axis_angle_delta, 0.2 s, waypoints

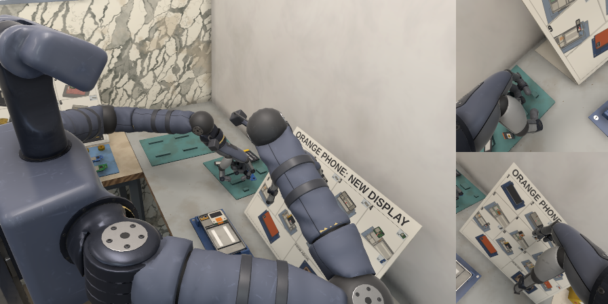R 476 -181 237, 0 0 -100, 100 0 0, 96, tips 15 -12 123, 21 106 124, 4 106 125, -13 107 122, -28 104 102. L 565 101 44, -9 -11 -99, -89 46 3, 17, tips 17 -25 106, 17 -69 108, 6 -43 74, -10 -40 66, -21 -39 59. Base. Camera -48 -591 749, 54 65 -54, 78 -63 2

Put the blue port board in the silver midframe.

right position: 0.0 0.0 0.0
left position: 5.0 1.5 -0.4; rotation: -0.11 -0.15 -0.98 3.6; gripper: 1.7; thumb: 0.0 0.0 0.0; index: 0.0 -0.1 0.0; middle: 0.0 0.0 0.0; ring: 0.0 0.0 0.0; little: -0.1 0.0 -0.1
base: 0.0 0.0 0.0
